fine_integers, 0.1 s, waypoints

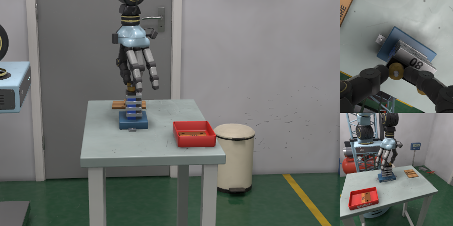R 498 126 142, 0 0 -100, 46 -89 0, 20, tips 0 -23 175, 30 95 177, 0 20 178, -30 95 177. Camera 361 -1657 533, 14 95 -27, 99 -14 1
49795,12633,14161,-30523,-7350,-66,2022,0,-2304,17533,3034,9476,17659,0,2049,17831,-3034,9456,17666

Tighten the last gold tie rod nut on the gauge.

49734,12671,14083,-30525,-7359,-66,3362,0,-3252,17536,3034,10476,17109,0,2976,17812,-3034,10506,17116
